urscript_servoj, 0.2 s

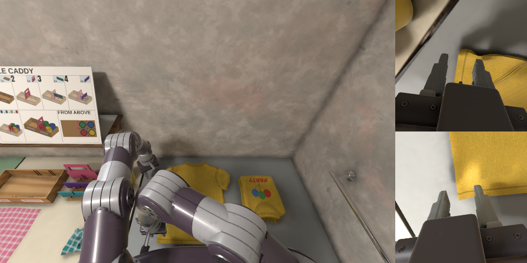R joints -62 56 19 88 -6 16 64, 260 173 832, 3 0 -100, 6 -100 0, 41. L joints 8 69 9 68 -1 33 25, 550 258 833, 1 1 -100, 53 -85 0, 41. Torso joints 787. Base. Camera 25 3 1667, 72 0 -70, 0 -100 0
servoj([-1.0834, 0.9850, 0.3320, 1.5275, -0.1036, 0.2805, 1.1189]) # right
rq_move(144) # right
servoj([0.1340, 1.2111, 0.1607, 1.1823, -0.0130, 0.5729, 0.4306]) # left
rq_move(144) # left
set_torso([0.787])
set_base([0.000, 0.000, 0.0000])

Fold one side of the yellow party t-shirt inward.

servoj([-1.0582, 0.9924, 0.3276, 1.5285, 0.0456, 0.2779, 0.9654]) # right
servoj([0.1329, 1.2148, 0.1594, 1.1780, -0.0133, 0.5745, 0.4297]) # left
